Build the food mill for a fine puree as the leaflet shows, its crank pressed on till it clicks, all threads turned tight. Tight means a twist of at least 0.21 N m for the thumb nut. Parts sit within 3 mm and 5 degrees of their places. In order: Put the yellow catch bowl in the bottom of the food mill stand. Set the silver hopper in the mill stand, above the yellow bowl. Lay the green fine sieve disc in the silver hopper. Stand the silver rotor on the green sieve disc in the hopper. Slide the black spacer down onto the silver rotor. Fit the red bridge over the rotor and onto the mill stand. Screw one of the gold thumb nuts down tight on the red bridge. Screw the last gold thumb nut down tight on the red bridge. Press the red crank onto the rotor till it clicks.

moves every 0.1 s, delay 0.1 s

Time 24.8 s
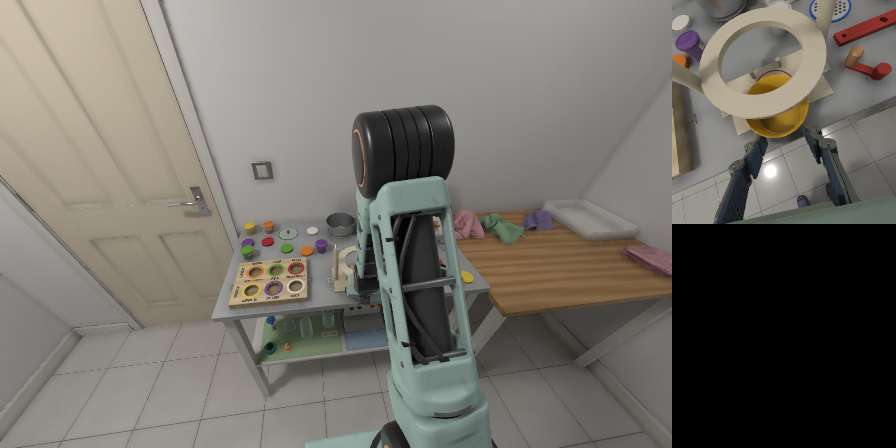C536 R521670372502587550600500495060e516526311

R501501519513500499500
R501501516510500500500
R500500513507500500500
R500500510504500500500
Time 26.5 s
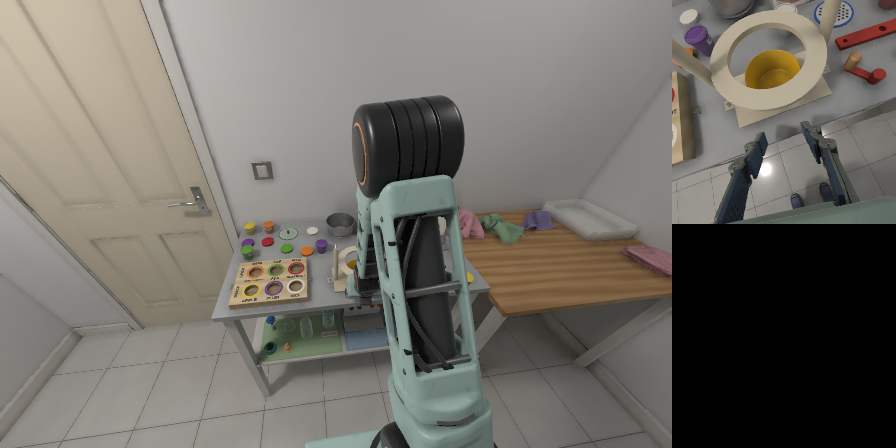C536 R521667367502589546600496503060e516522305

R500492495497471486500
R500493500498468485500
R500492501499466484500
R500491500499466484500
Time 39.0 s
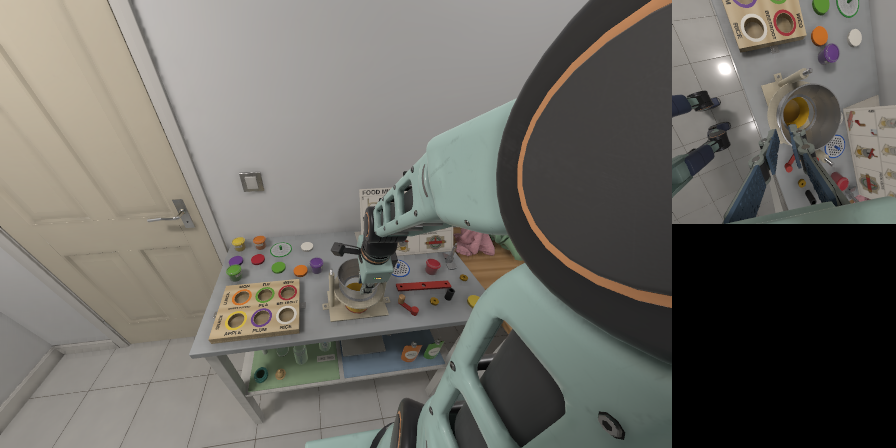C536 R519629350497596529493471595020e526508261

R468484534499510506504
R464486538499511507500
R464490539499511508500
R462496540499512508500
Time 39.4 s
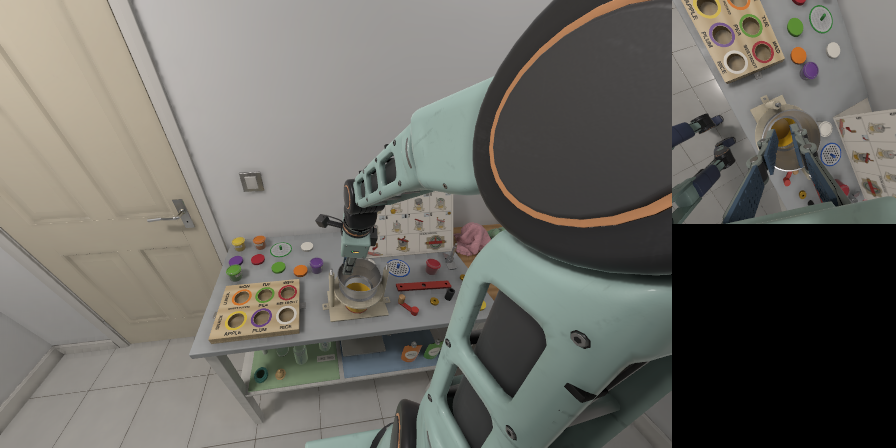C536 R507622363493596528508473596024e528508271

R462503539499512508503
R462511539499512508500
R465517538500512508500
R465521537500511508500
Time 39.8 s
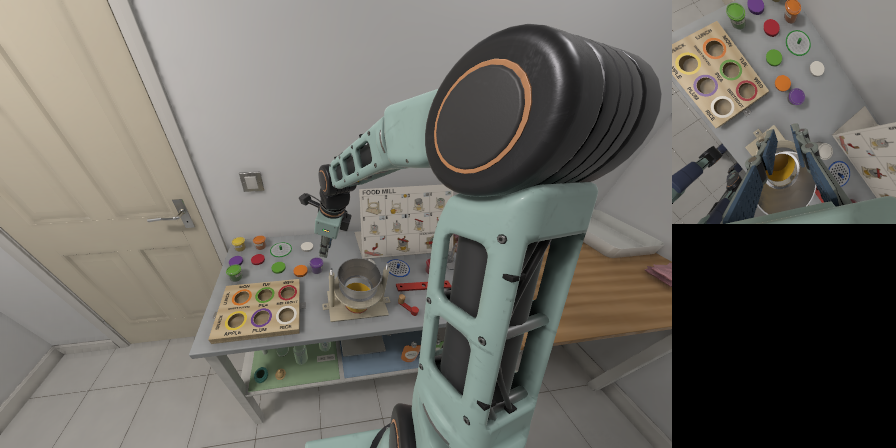C536 R490623380487595527528477593027e530514291

R465522537500511507503
R466522537500511507500
R465522537500511508500
R466522537500511508500
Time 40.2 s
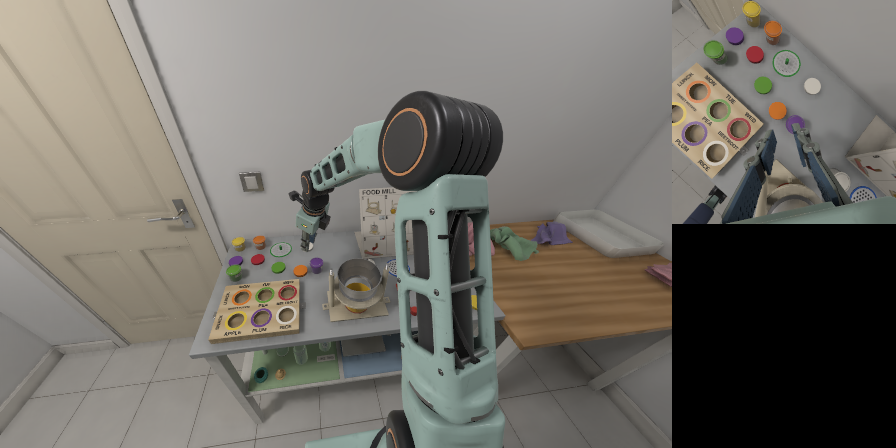C536 R475633397482594528546483587030e524524309

R466523537500512507503
R466523536500512507500
R466522536500511508500
R467521537501511508500
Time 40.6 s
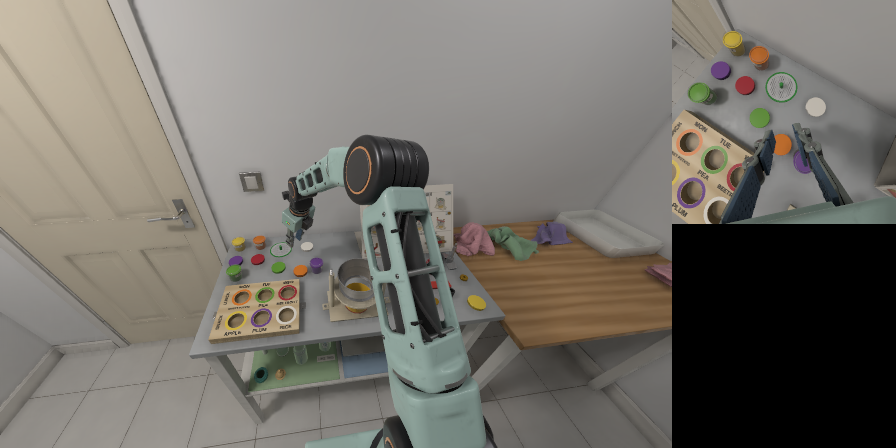C536 R460643413477593530562490578033e515538324

R466522537501511507503
R468522534500511507500
R473521530500509507500
R484519520501505504500
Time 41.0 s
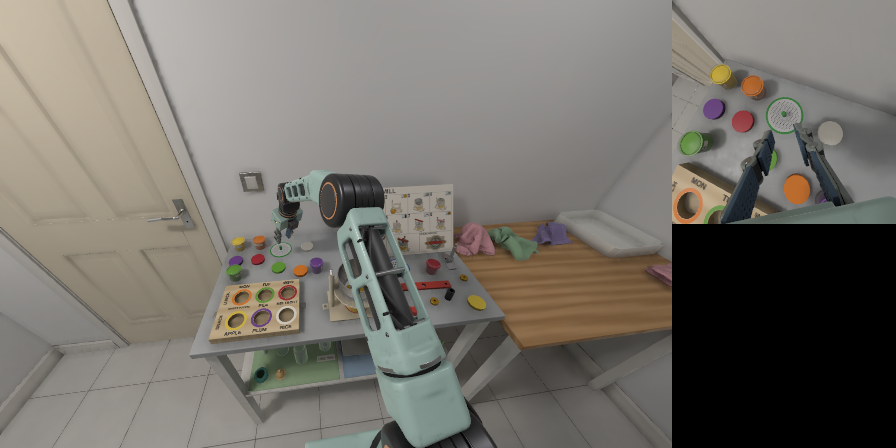C536 R445652429473590533575498566036e505556335

R492516511
R496509505
R499503502
hold
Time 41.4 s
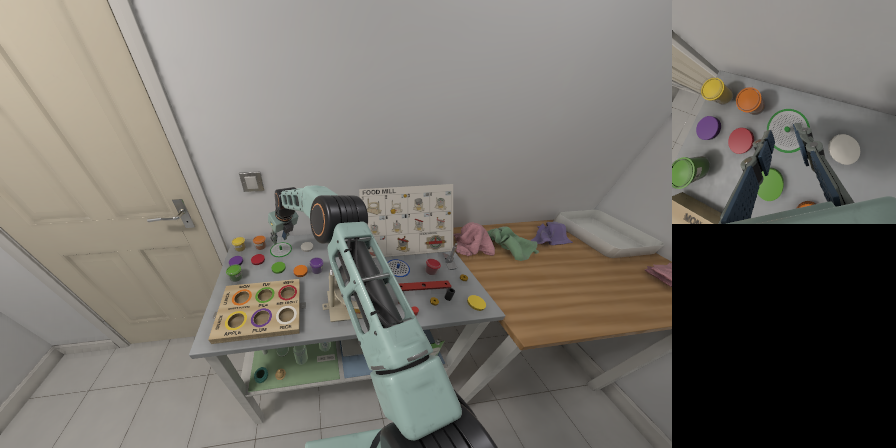C536 R440659434472589535578500563036e501567338

hold
hold
hold
R500508502500501500497
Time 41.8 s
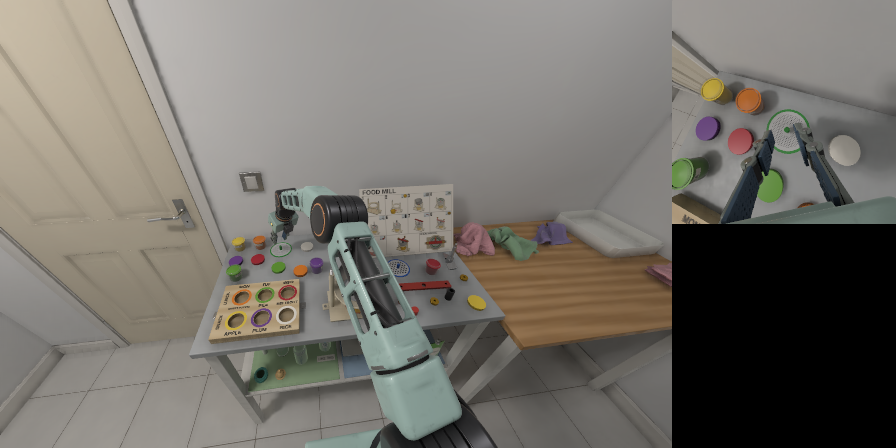C536 R440659435472589535578500563036e501566338

R499517504500501500492
R497526506
R497528507500500500496
R497525506
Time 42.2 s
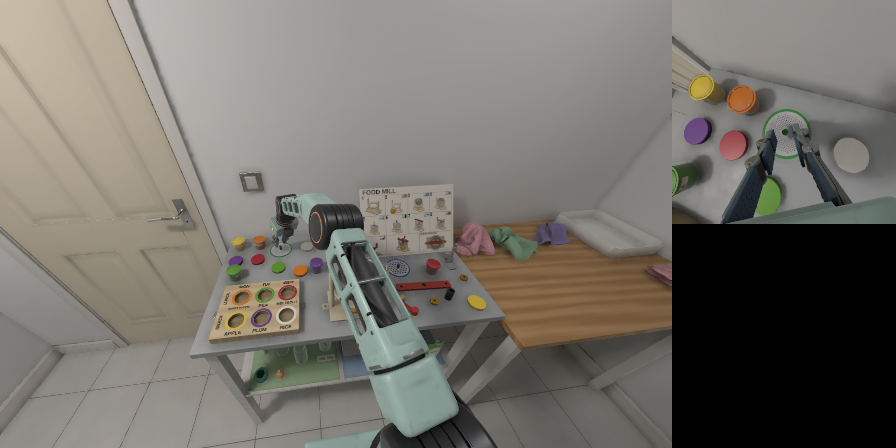C536 R439668437472589535578500562027e499572340

R498518504
R499509502
R499503500
hold
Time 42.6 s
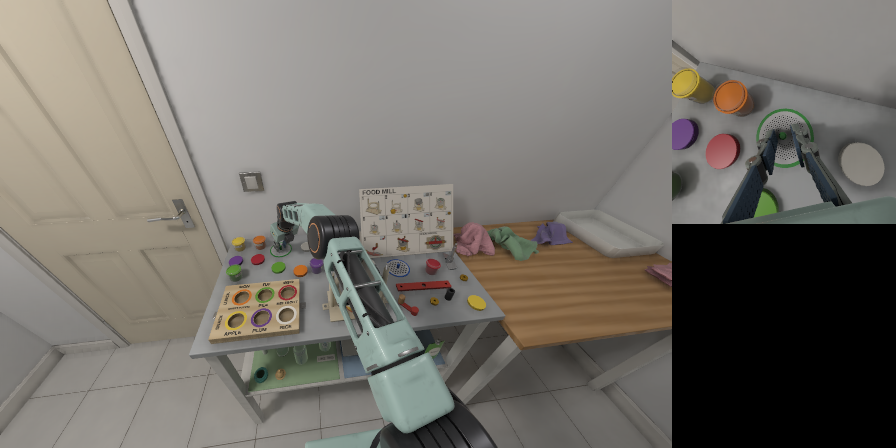C536 R439674438472589535578500562026e498580341

R500500500500500500474
hold
R500500500
hold
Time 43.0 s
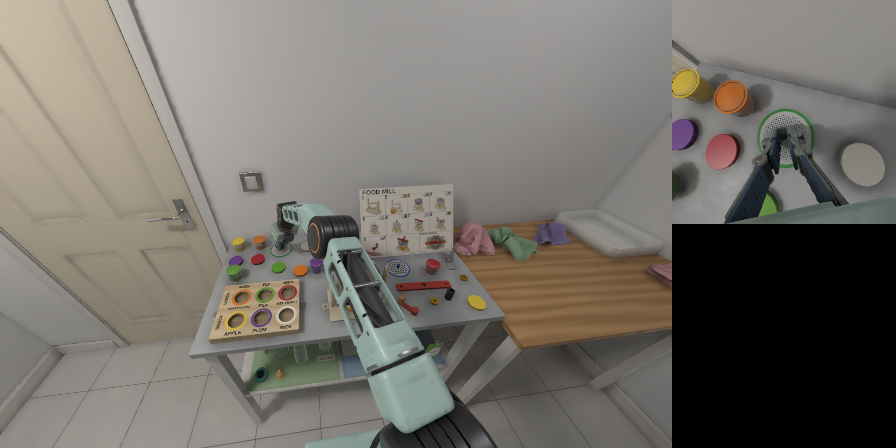C536 R439674438472589535578500562011e498580341

hold
hold
hold
hold
R501492500
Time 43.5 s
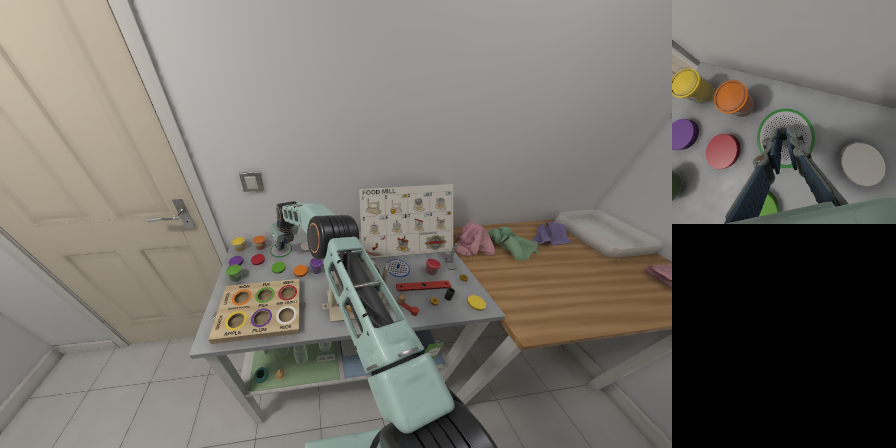C536 R439674438472589535578500562011e498580341

R502482498
R508469493500501500500
R515461487500502500500
R524461480500503500500
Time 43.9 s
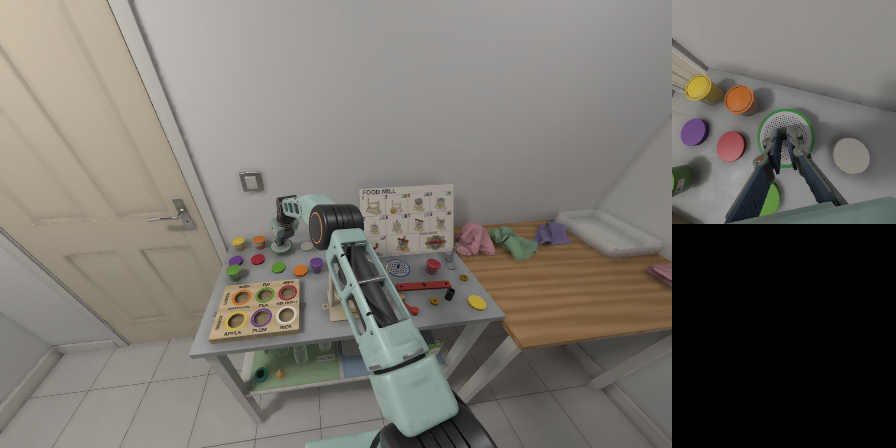C536 R441665436472589536579500561011e500572339

R530467474499504500500
R533472471499504500500
R535477469499503499500
R536479468499503499500
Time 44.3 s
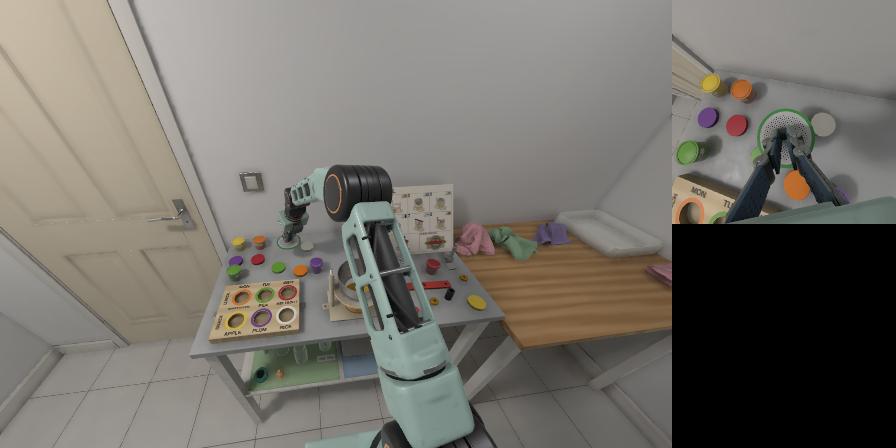C536 R454650424474589538582500557011e508549331

R536479468499504500500
R536479468499504500500
R537479469499504499500
R536479469499504499500
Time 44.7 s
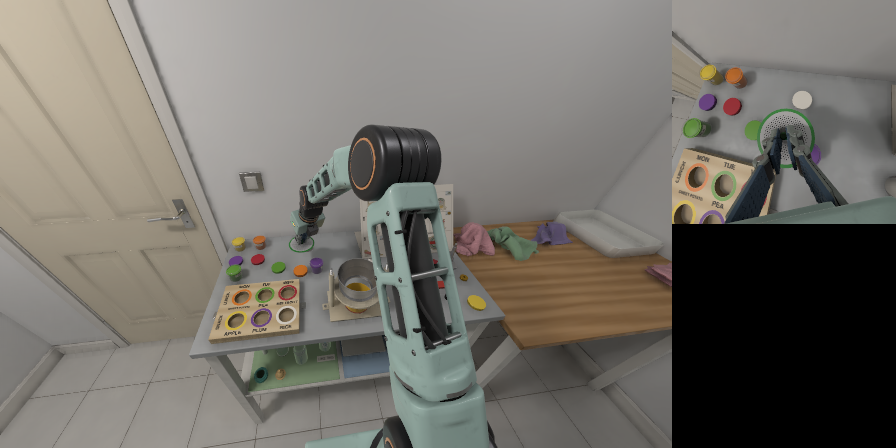C536 R470641410476589540585500552011e517531318

R536479468499504500500
R537478468499503500500
R537478468499503500500
R536478469499504500500
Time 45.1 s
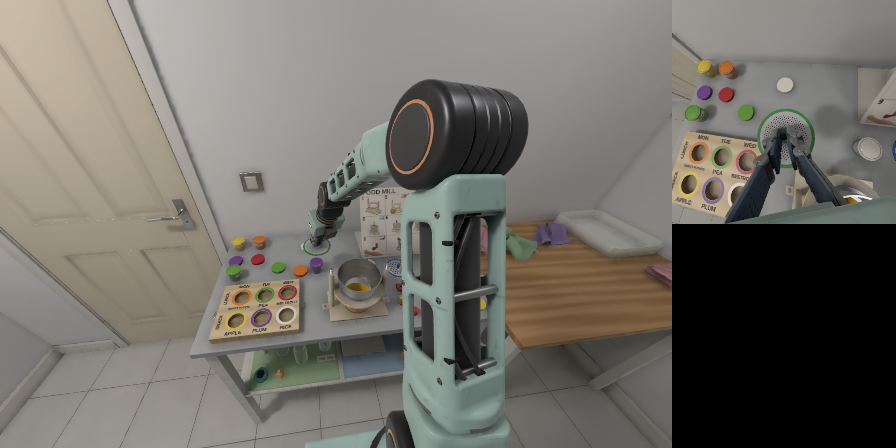C536 R486631396478589541588500547011e526519303

R535479469499504500500
R536480469499503500500
R536482469499503500500
R533490471499503500500
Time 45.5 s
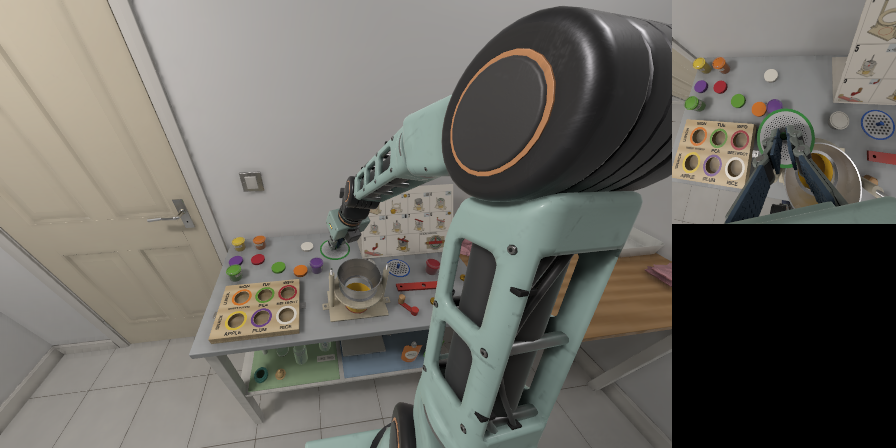C536 R502622382480589542591500542011e531511284

R529501475499503499500
R524518480499503499500
R519531484499504500500
R517540487499504500500
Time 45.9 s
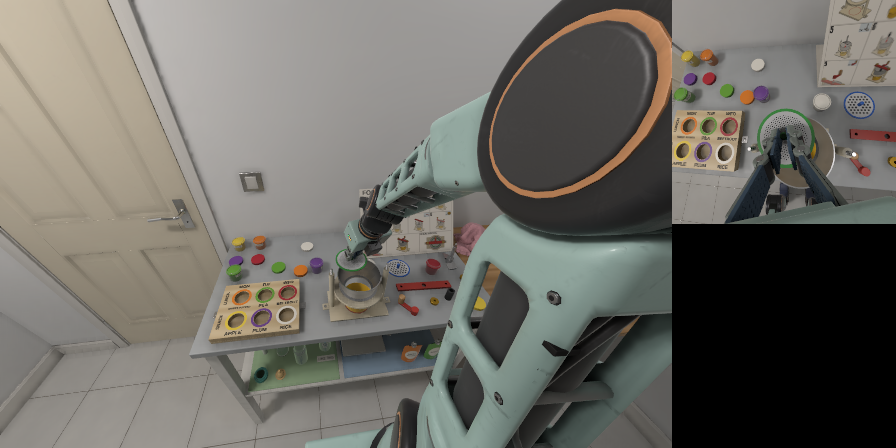C536 R514626371483589542593500537011e530509273

R515542488500503500500
R509533492500502500500
R505522496
R502511499
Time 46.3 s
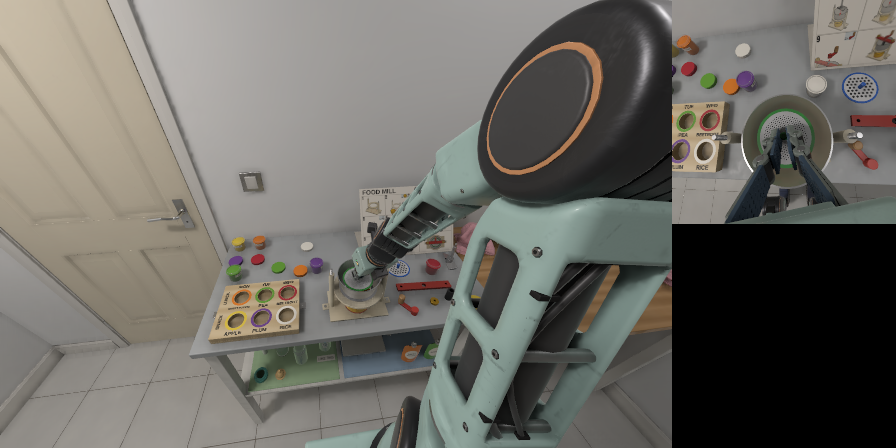C536 R519642367484589543594501533011e535511281

hold
hold
hold
R500505500
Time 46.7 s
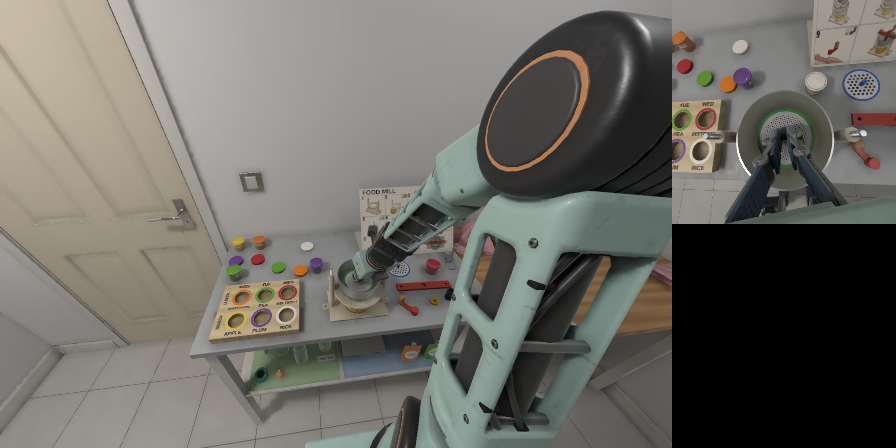C536 R519643367485589542594501533011e537512283

R500511500
R500514500501500500500
R500512500
R500510500
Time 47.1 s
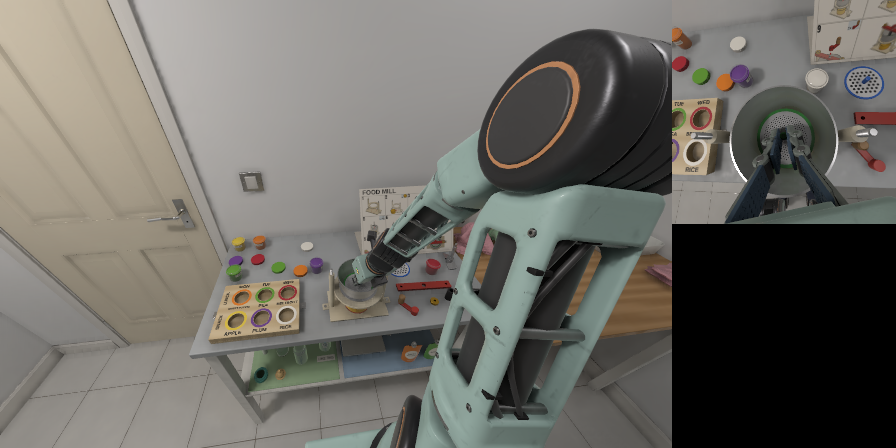C536 R519648366485589543594500533011e540513287

R500508500
R500505500
hold
hold
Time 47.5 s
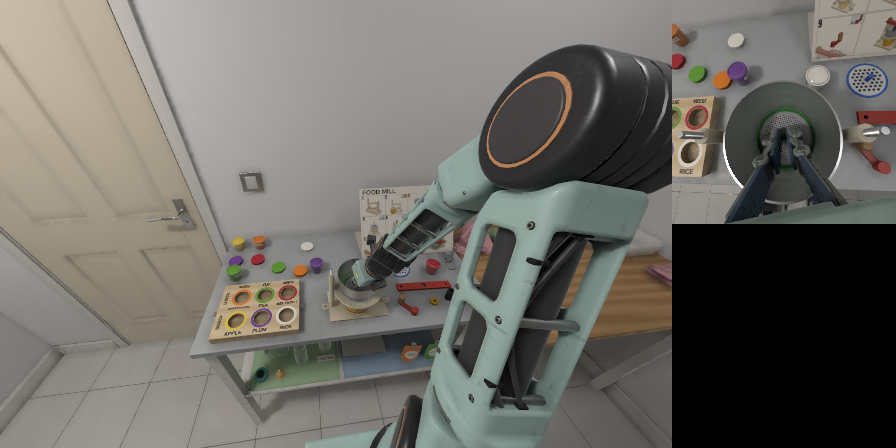C536 R519651367485589543594500533011e542515291

R500500500500500500515
hold
hold
hold
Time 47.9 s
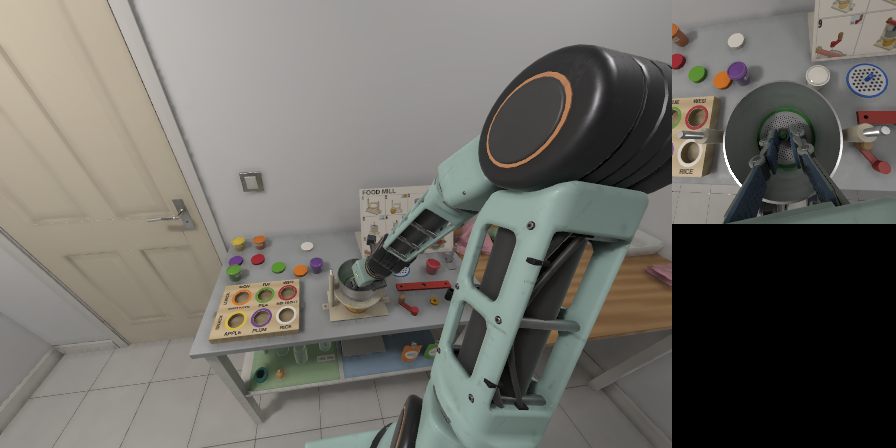C536 R519651367485589543594500533024e542515291

hold
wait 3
R501493498
R502482496
R502468493
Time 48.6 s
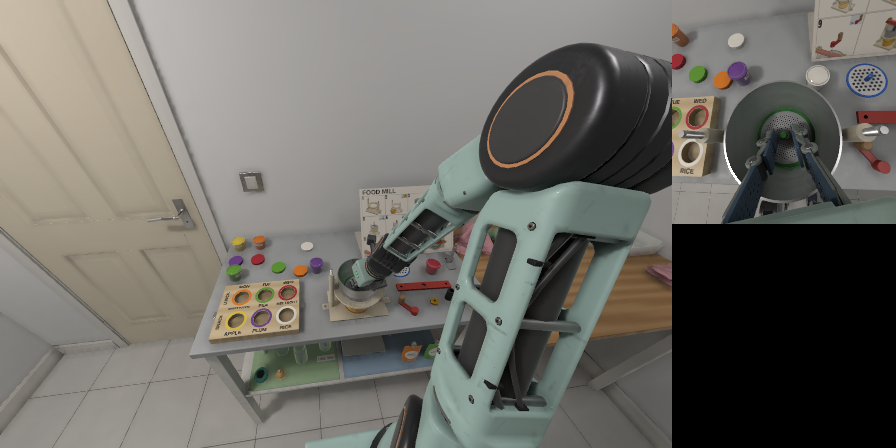C536 R519650366485589543594500533026e542514289

R503459492
R506461497499502500500
R512467504499505500503
R521469512499510500500
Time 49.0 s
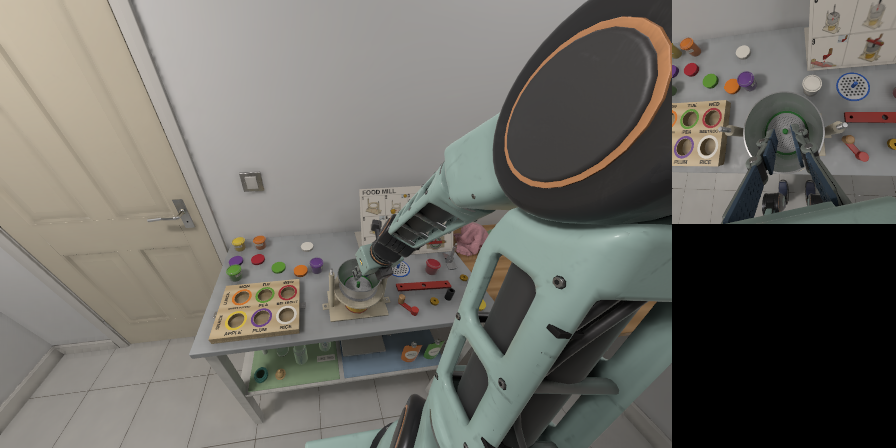C536 R521634364485589543595500532026e533509273

R529468516499514500500
R534475518499515500500
R538486521499516500500
R543498524499516500500
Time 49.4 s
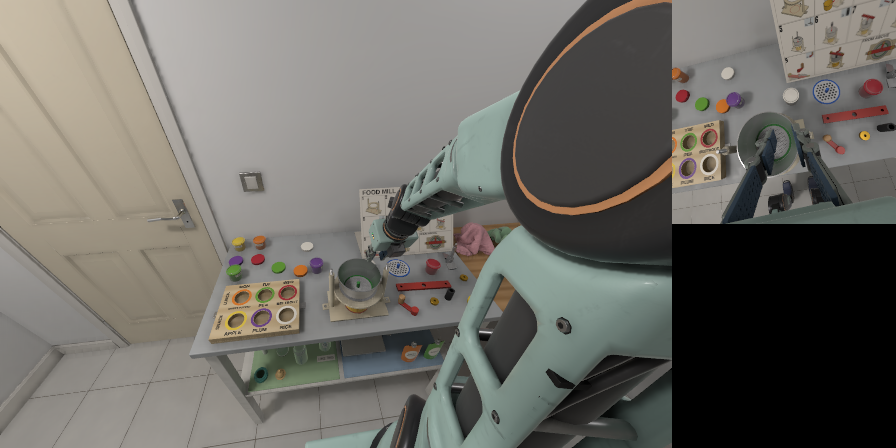C536 R533621370493590544599501514029e530508268

R546507525499517500503
R547511526499517500500
R546513525500517500504
R546514525500517500500
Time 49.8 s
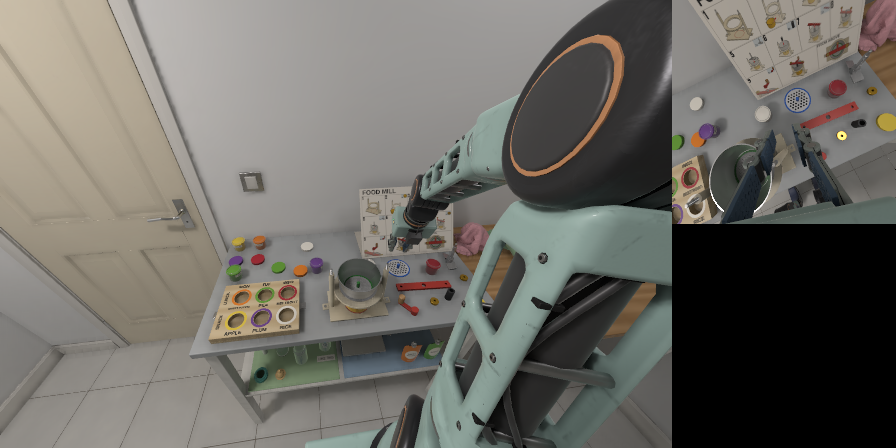C536 R552623380503591542599501489032e538510279

R546513525500517500500
R547514525499517500500
R546514525499517500503
R547514525500518499500
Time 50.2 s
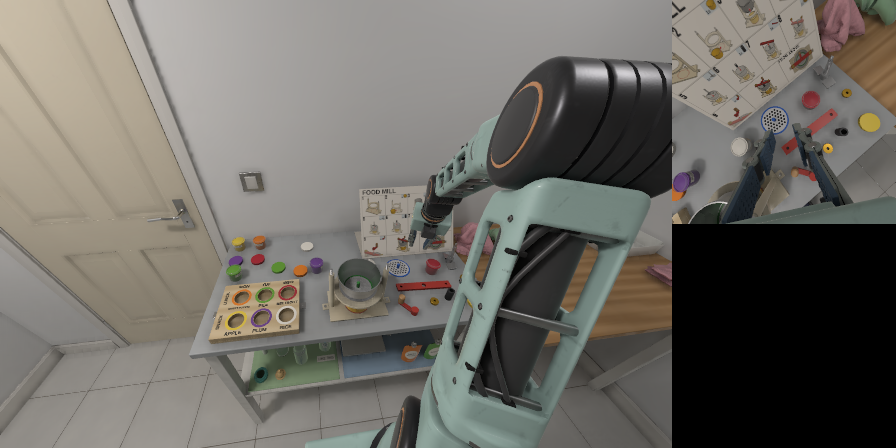C536 R573629391513591539593502464033e545516293

R545513525500517499500e512521533
R545513525499517500500
R547514525499517500503
R546514525500517500500
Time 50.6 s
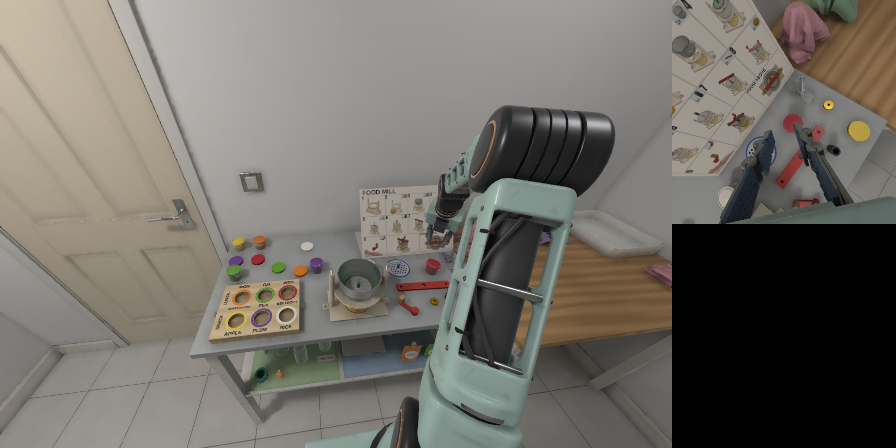C536 R594635402522592532580501441036e551526309

R544513524500517499500
R540513522500515499500
R533514519500513500500
R521515512
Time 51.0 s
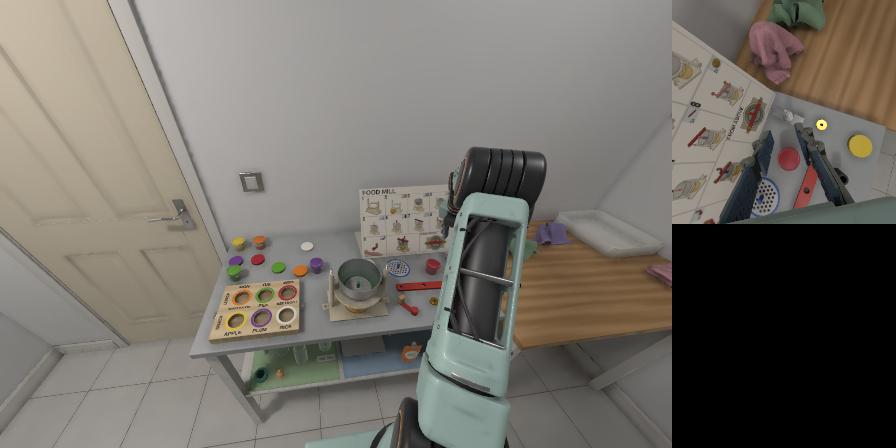C536 R613641412529593524563500423039e557541323

R511515506501502499500
R504509502
hold
hold
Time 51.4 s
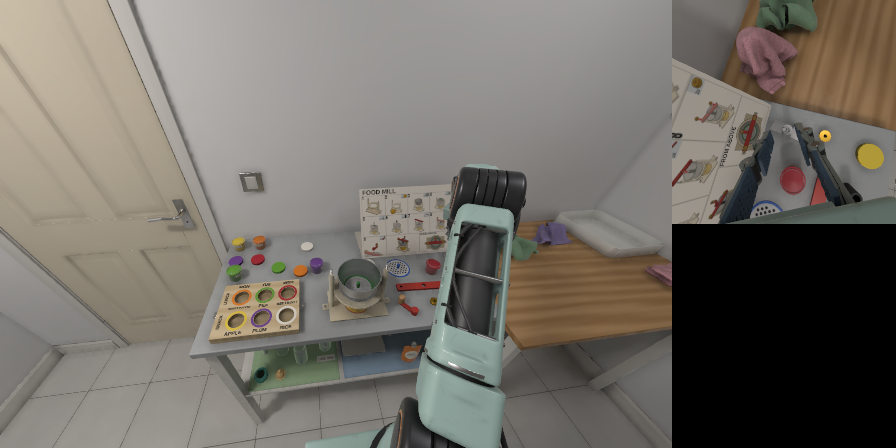C536 R619647415531593522558500419039e560549328

hold
hold
R501508501500500500497
R503516502500500500492
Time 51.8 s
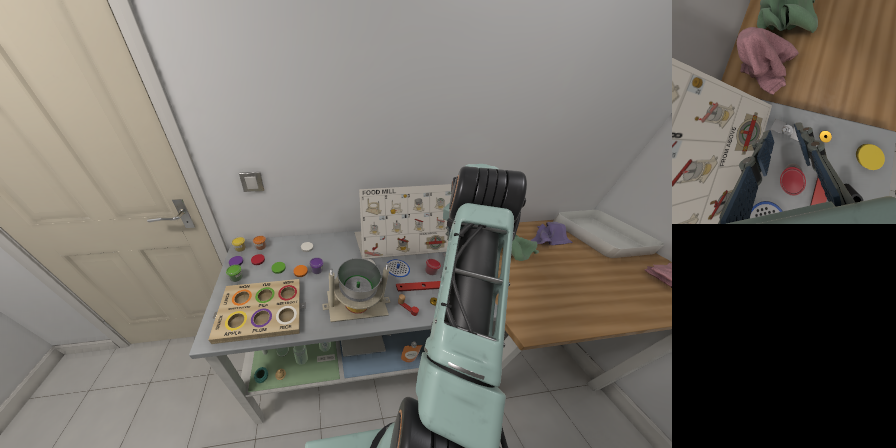C536 R619647415531592522558500419039e559549328

R506525503500501500500
R507529503500501500496
R505526503
R503519502
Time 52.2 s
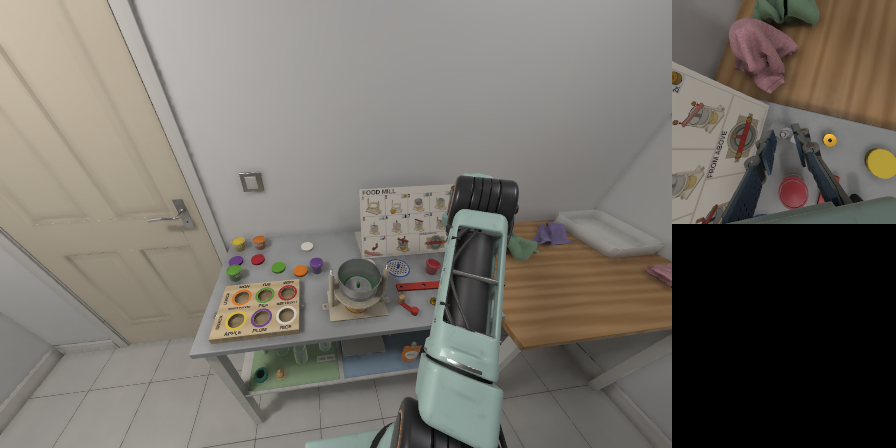C536 R621656416531592522558500418028e561555331

R501509501
R501503500
hold
R500500500500500500472
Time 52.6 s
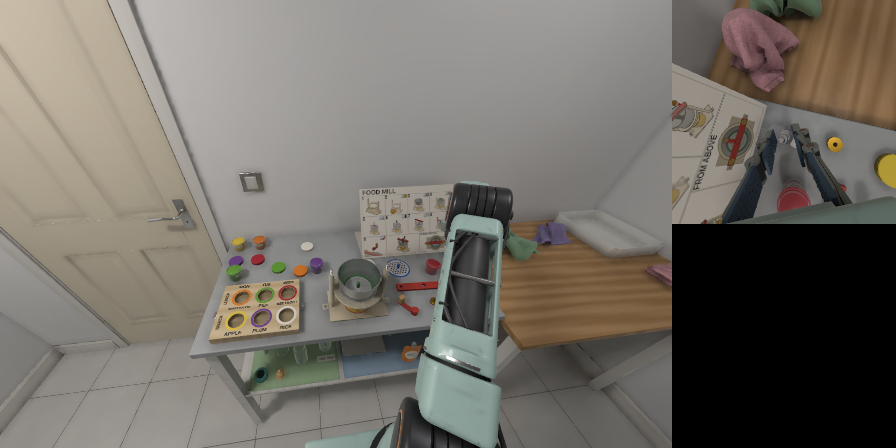C536 R622662417531592522557500418028e562558332

hold
hold
hold
hold
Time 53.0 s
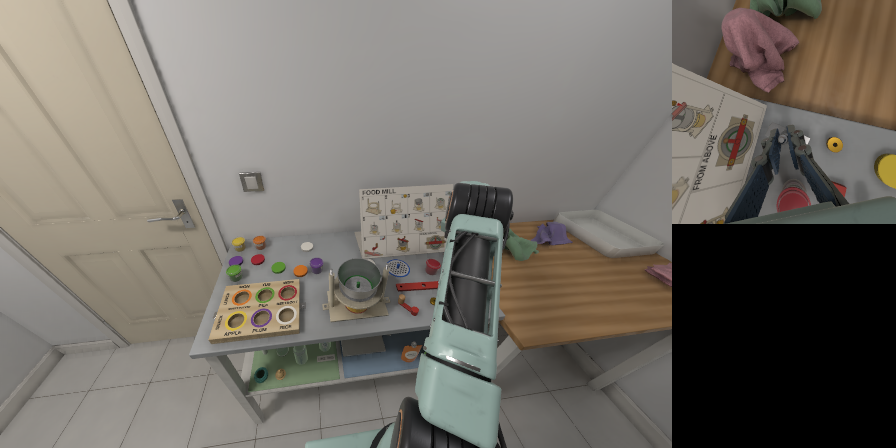C536 R622662417531592522557500418013e562558332

hold
hold
hold
R499492500
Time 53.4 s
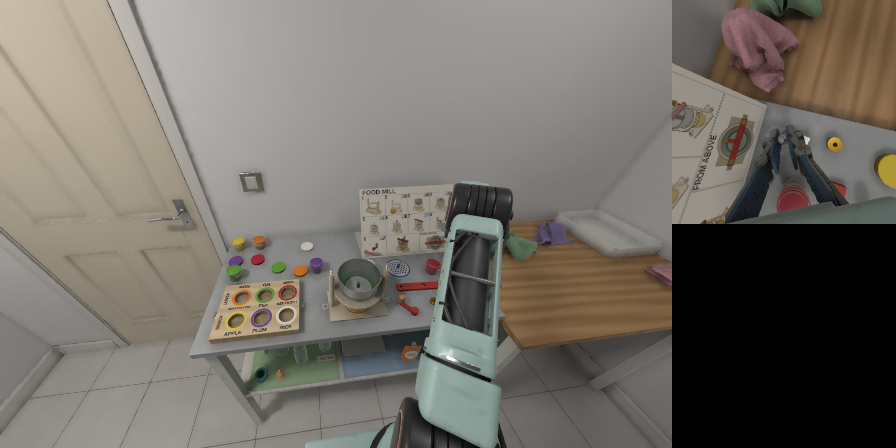C536 R622662417531592522557500418013e562558332

R497482499500499500500
R490468495500494500500
R482459491500488500500
R472458486500484500500
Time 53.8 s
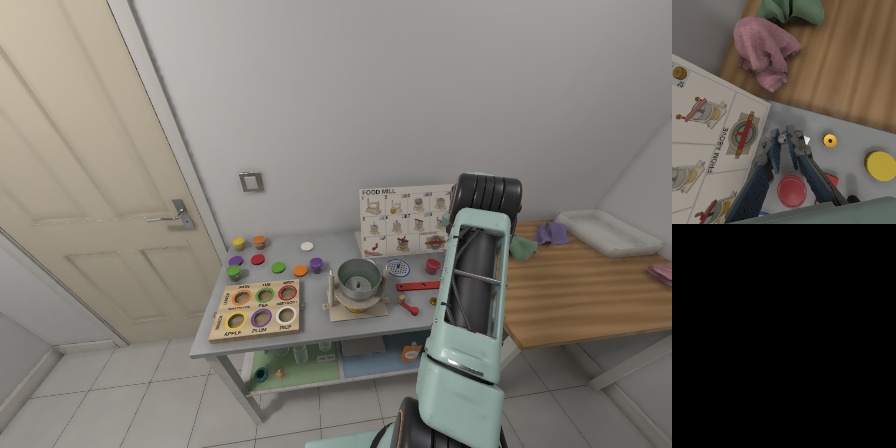C536 R619652415530592524563500422013e561553329

R464465482499481500500
R460472480499481500500
R457476478499481501500
R455478478499480501500
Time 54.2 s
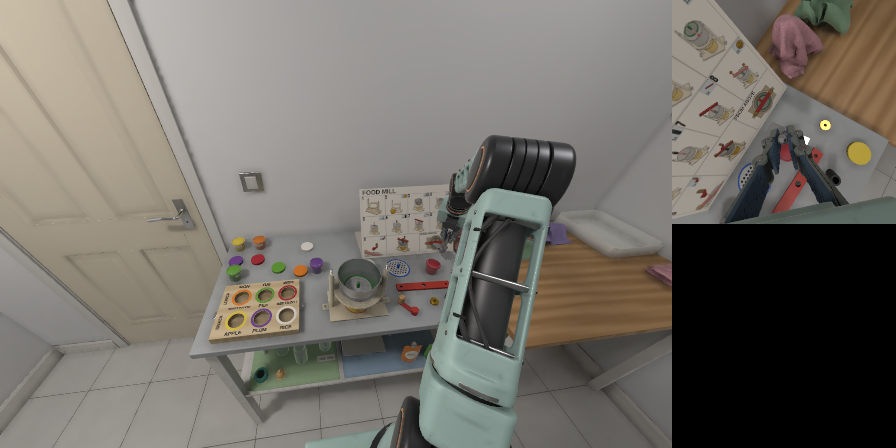C536 R603637408523592531581499442013e557534316

R454477478500480501500e495473464
R455478478499481501500e495477465
R456478478499480500500
R456478479499480500500
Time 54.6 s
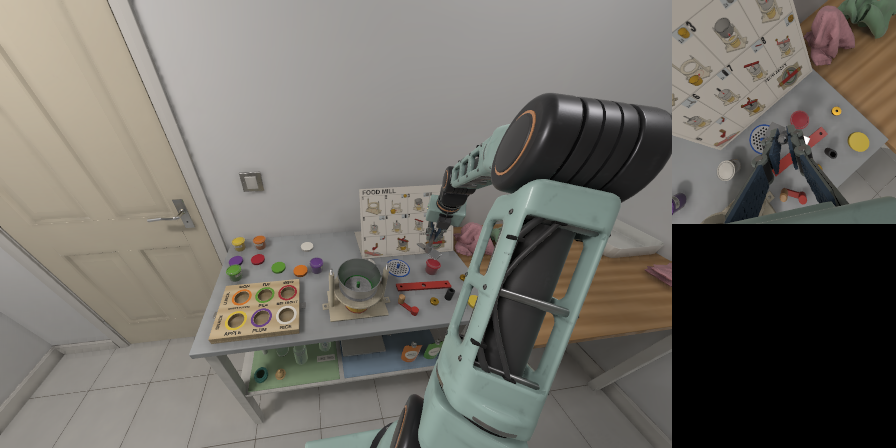C536 R583627398513592537595500468013e553522301

R454478478500480501500
R454478478500480501500
R455478478499481501500
R455478478499480501500
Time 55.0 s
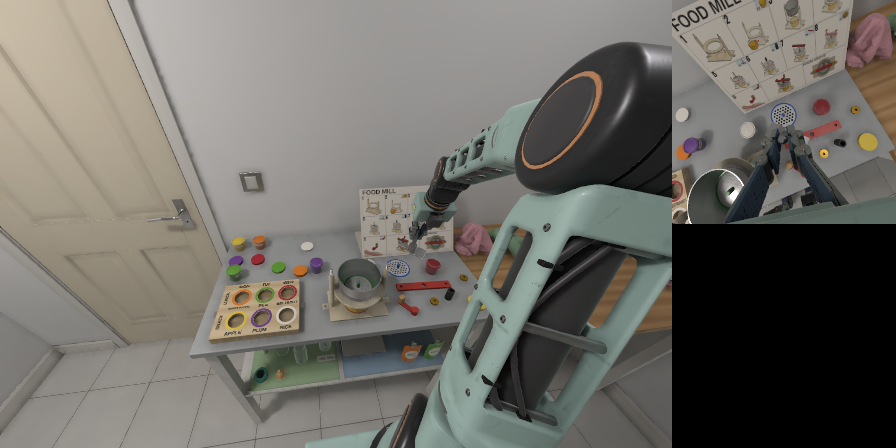C536 R564618389502592539600499498013e547514287

R454478478499480500500
R454477478499480500500
R455479478500480501500
R457488479500481501500
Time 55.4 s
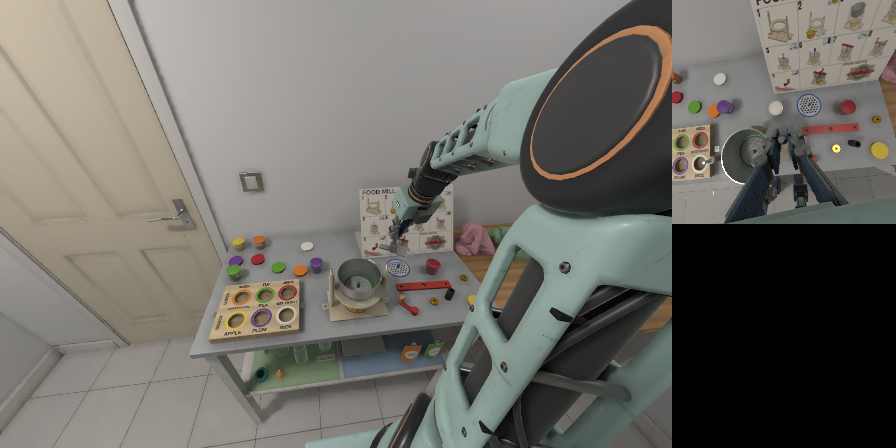C536 R544608379491592537596499527013e538510275

R458499480499482501500
R462515483499482501500
R468529485500481501500
R475537488500482501500
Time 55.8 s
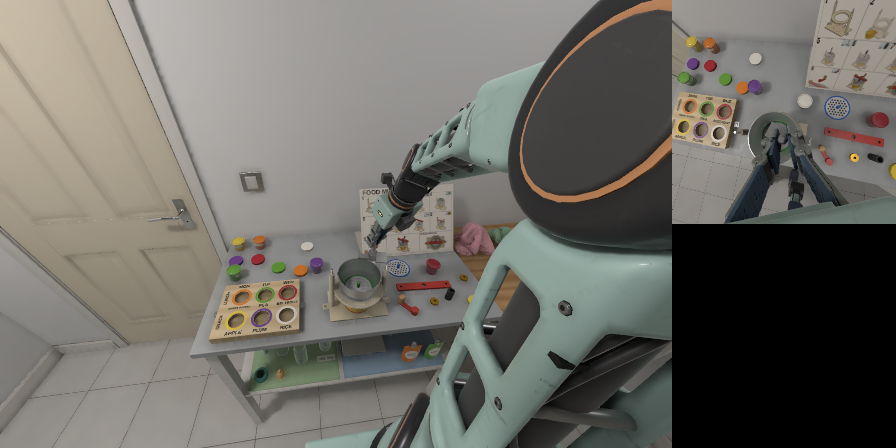C536 R527611371481592533585499553013e532508269

R479541489500483500500
R487533494500489500500
R495521497
R499510498
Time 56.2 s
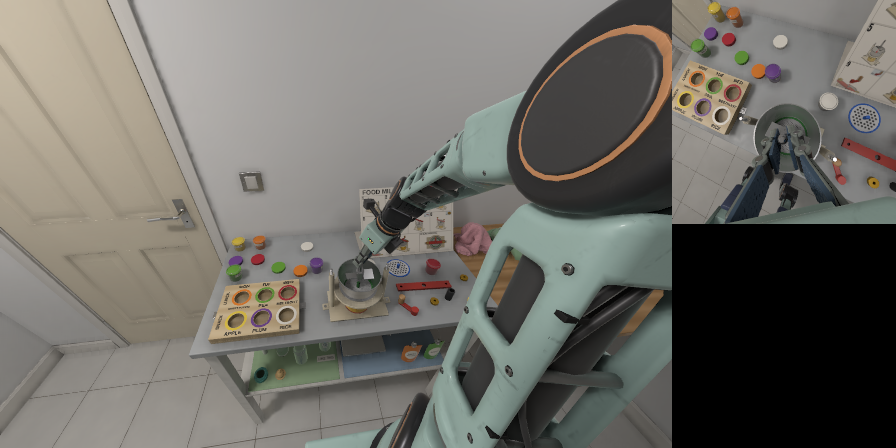C536 R519626367474592528572500569013e537510276

R500503499
hold
hold
R500504501
R500510502500499500500
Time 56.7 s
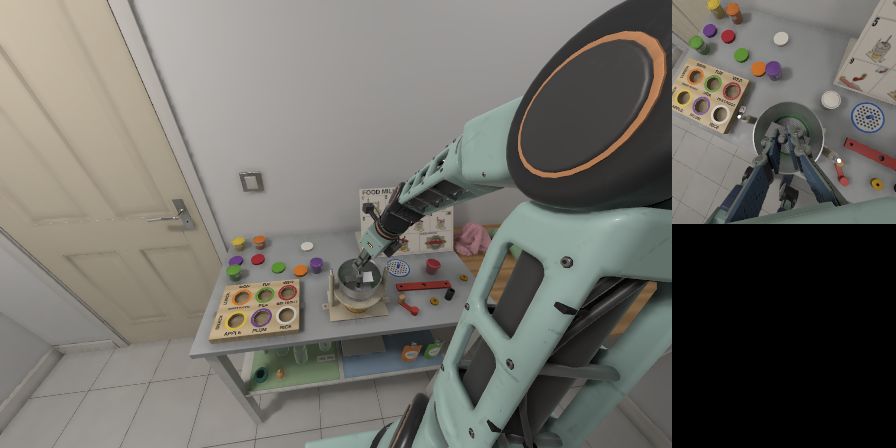C536 R519628367474592528572500569013e538510277

R501512501
R501511500
R500511500
R500511500
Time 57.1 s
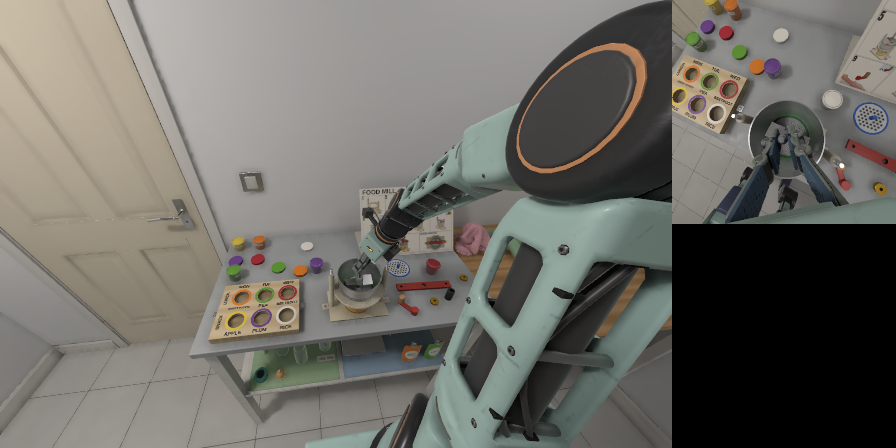C536 R519633368474592528572500570013e541511281

R500510500
R500508499
R500505500
hold
